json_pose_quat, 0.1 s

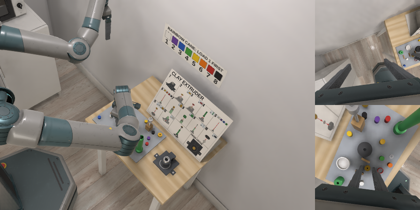R 582 -108 30, 0 0 -100, -83 -55 0, 36. L 675 308 310, 0 0 -100, 0 -100 0, 128. Base. Camera 146 -857 1434, 39 44 -81, 85 -51 13
{"right": {"position": [0.582, -0.108, 0.030], "rotation": [0.002, 0.881, -0.473, 0.001], "gripper": 0.036}, "left": {"position": [0.675, 0.308, 0.310], "rotation": [0.001, -1.000, 0.000, 0.001], "gripper": 0.128}, "base": [0.000, 0.000, 0.000]}

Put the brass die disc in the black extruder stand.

{"right": {"position": [0.582, -0.109, 0.023], "rotation": [0.001, 0.881, -0.473, 0.001]}, "left": {"rotation": [0.000, -1.000, 0.000, 0.001]}, "base": [0.000, 0.000, 0.001]}
